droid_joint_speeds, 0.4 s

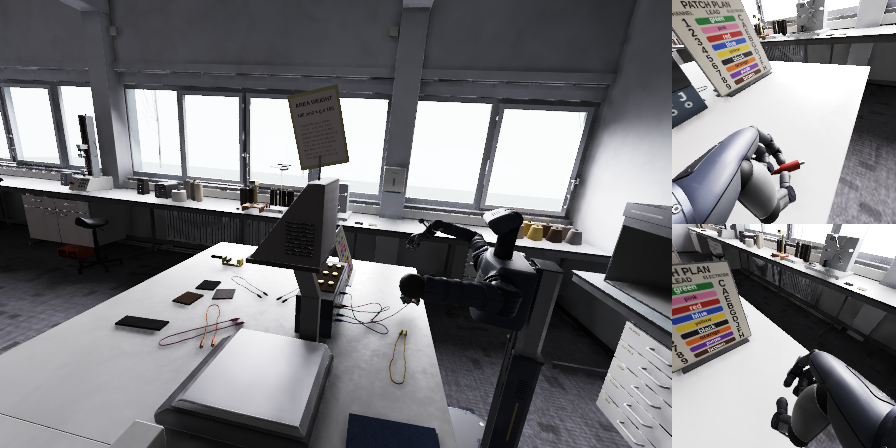R joints 137 88 -115 130 -108 84 -78, 459 -360 223, 31 37 -88, 64 -76 -10, 7, tips 18 32 107, 18 63 108, 7 44 74, -10 40 66, -22 39 60. L joints 97 23 -117 124 -146 40 -67, 385 -84 26, -22 -41 -88, -88 47 0, 2, tips 18 -34 106, 18 -58 107, 7 -44 69, -10 -40 61, -21 -39 55. Torso joints 720. Base. Camera 336 1308 761, 33 -91 -25, -93 -36 7

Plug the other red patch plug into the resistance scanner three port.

[0.00, 0.00, 0.00, 0.00, 0.00, 0.00, 0.00, 0.93, 0.000, 0.000, 0.000, 0.000, 0.000, 0.000, 0.000, 0.000, 0.000, 0.000, 0.000, 0.000, 0.000, 0.000, 0.000, 0.02, 0.00, 0.01, 0.01, 0.02, 0.00, 0.00, 1.00, 0.000, 0.000, 0.000, 0.000, 0.000, 0.000, 0.000, 0.000, -0.009, 0.001, -0.002, -0.010, -0.002, -0.002, -0.007, 0.000, 0.000, 0.000, 0.000]
